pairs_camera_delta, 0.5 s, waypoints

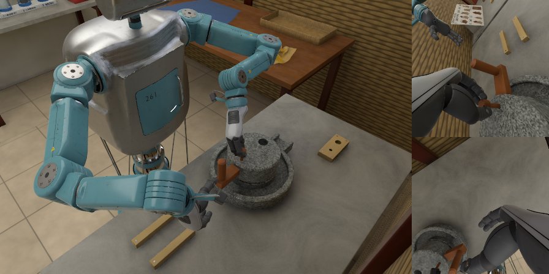R 9 148 707, 43 -25 87, -18 92 35, 77, tips 15 1 124, 21 92 125, 4 93 125. L 112 40 935, 35 74 58, 24 -67 70, 15, tips 16 -32 124, 21 -62 125, 4 -62 125. Base. Camera 863, -1 -72 -69

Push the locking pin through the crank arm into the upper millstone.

R: position x=+0 y=+0 z=+0 grip=-1 thumb thumb_x=+0 thumb_y=+1 thumb_z=+0 index index_x=+0 index_y=+0 index_z=+0 middle middle_x=+0 middle_y=+0 middle_z=+0 | L: position x=+0 y=+10 z=+9 grip=-15 thumb thumb_x=+0 thumb_y=-7 thumb_z=-2 index index_x=+0 index_y=+3 index_z=-1 middle middle_x=+1 middle_y=+5 middle_z=-1 | base forward=+0 left=+0 turn_left=+0.0
